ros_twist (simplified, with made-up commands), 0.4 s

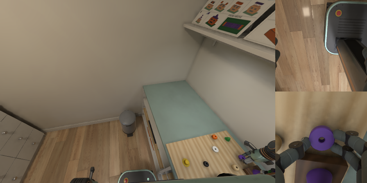R 204 -736 845, 0 0 -100, 38 -93 0, 30, tips 0 -24 145, 12 25 146, -12 22 146. L 124 249 806, 0 0 -100, -1 -100 0, 126, tips 0 75 145, 12 -74 147, -12 -74 147. Base. Camera 132 -7 1614, 70 -4 -71, -5 -100 0

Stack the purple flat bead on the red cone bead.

right_twist: {linear: {x: 0.119, y: 0.168, z: 0.098}, angular: {x: 0.06, y: 0.12, z: 0.69}}
right_gripper: {position: 0.015}
right_thumb: {thumb_x: 0.000, thumb_y: -0.001, thumb_z: -0.001}
right_index: {index_x: 0.000, index_y: 0.000, index_z: 0.000}
right_middle: {middle_x: 0.000, middle_y: 0.004, middle_z: 0.001}
left_twist: {linear: {x: -0.001, y: 0.000, z: 0.000}, angular: {x: 0.00, y: 0.00, z: 0.00}}
left_gripper: {position: 0.126}
left_thumb: {thumb_x: 0.000, thumb_y: 0.000, thumb_z: 0.000}
left_index: {index_x: 0.000, index_y: 0.000, index_z: 0.000}
left_middle: {middle_x: 0.000, middle_y: 0.000, middle_z: 0.000}
cmd_vel: {linear: {x: 0.000, y: 0.000}, angular: {z: 0.000}}
